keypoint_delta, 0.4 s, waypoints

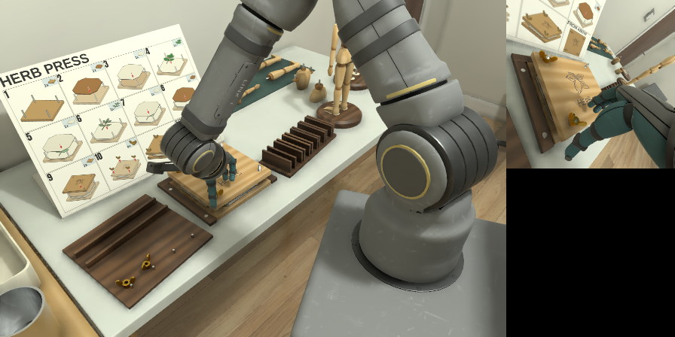R -76 519 606, 4 100 6, 30 -7 95, 67, tips 13 -2 104, 18 78 106, 3 77 105. Base. Camera 586, -2 61 79, 100 2 0

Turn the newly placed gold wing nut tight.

R495502505503495514489504467t500512500i500487500m500485500 B500500500
